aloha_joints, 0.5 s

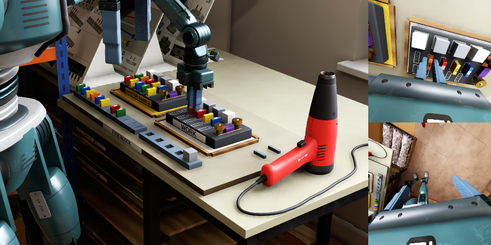R joints -20 134 32 103 -49 86 -148, 405 -299 1249, 0 0 -100, 0 -100 0, 110. L joints 67 85 -105 105 77 -55 75, 313 452 849, -1 0 -100, 77 -63 -1, 15. Torso joints 483. Base. Camera 701 -1093 1491, -24 89 -40, 96 26 1
[1.165, 1.486, -1.829, 1.839, 1.337, -0.959, 1.317, 0.14, -0.341, 2.343, 0.566, 1.791, -0.849, 1.505, -2.591, 1.00, 0.483, 0.000, 0.000, 0.000]

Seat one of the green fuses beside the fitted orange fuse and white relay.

[1.208, 1.568, -1.773, 1.930, 1.358, -1.058, 1.304, 0.14, -0.340, 2.342, 0.566, 1.793, -0.850, 1.505, -2.591, 1.00, 0.483, 0.000, 0.000, 0.000]
